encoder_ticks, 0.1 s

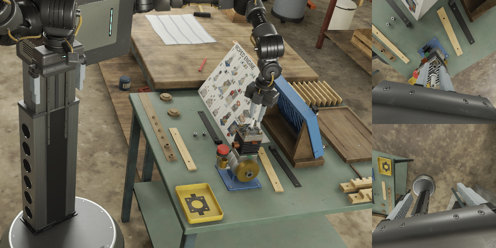R joints -29 146 46 97 -83 47 136, 478 -352 1391, 0 0 -100, 0 -100 0, 110. L joints 106 46 -126 85 -67 13 -130, 556 440 1065, 0 0 -100, 98 21 0, 25. Torso joints 887. Base. Camera 1392 -956 2086, -52 63 -57, 69 71 15
1720,3714,2566,3151,1101,2578,3597,110,3251,2574,619,3011,1286,2195,567,25,887,0,0,2048

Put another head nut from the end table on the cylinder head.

1721,3715,2567,3152,1101,2578,3599,110,3268,2615,642,3078,1255,2171,700,26,887,0,0,2048
